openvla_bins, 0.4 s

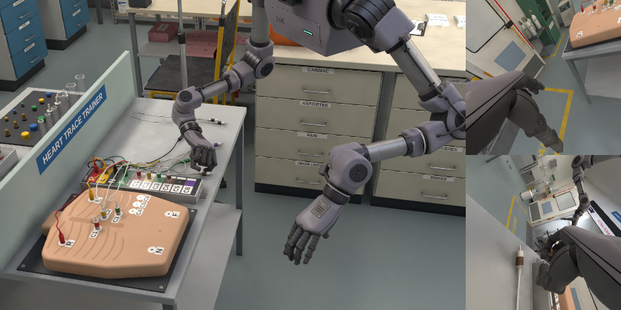R -104 57 1719, -13 99 -6, 79 7 -61, 1, tips 15 35 108, 22 58 110, 5 44 74, -11 40 66, -27 38 59. L 185 219 1291, 1 83 56, 83 -32 46, 96, tips 15 12 123, 26 -105 124, 5 -106 125, -16 -106 122, -40 -102 103. Base. Camera 1044, -1 -83 -56

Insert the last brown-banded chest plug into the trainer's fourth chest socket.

124 125 132 148 181 121 8 128 127 128 128 129 128 128 128 128 128 128 128 128 128 128 128 128 128 128 128 128 255 128 128 128 128 128 128 128 128 128 128 128 128 128 128 128 128 128 128
